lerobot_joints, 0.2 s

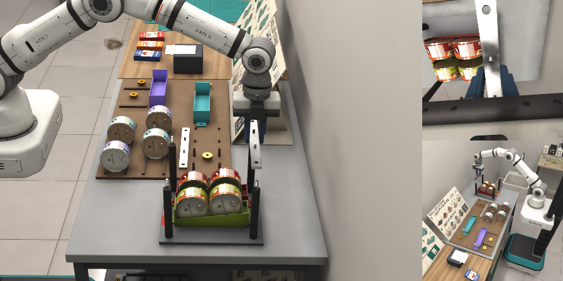R joints 13 49 63 0 67 78, 727 -150 230, 0 0 -100, 100 0 0, 23. Torso joints 610. Base. Camera 616 -1439 1044, 0 84 -54, 100 0 1
{"j1.pos": 12.6, "j2.pos": 49.3, "j3.pos": 63.5, "j4.pos": -0.2, "j5.pos": 67.3, "j6.pos": 77.6, "grip.pos": 21, "t1.pos": 609.9, "forward.pos": 0.0, "left.pos": 0.0, "turn_left.pos": 0.0}

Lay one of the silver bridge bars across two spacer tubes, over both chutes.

{"j1.pos": 13.8, "j2.pos": 50.7, "j3.pos": 62.7, "j4.pos": -0.4, "j5.pos": 66.6, "j6.pos": 76.5, "grip.pos": 14, "t1.pos": 610.0, "forward.pos": 0.0, "left.pos": 0.0, "turn_left.pos": 0.0}
